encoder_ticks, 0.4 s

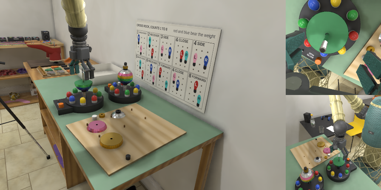R joints 139 15 42 110 -46 -54 51, 659 -1 995, 1 1 -100, 13 -99 0, 107. Torso joints 567. Camera 214 -872 1305, 66 64 -39, 71 -70 5
3633,2223,2525,3296,1526,1431,2626,107,567

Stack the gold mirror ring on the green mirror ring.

3704,2290,2453,3426,1503,1482,2699,107,568
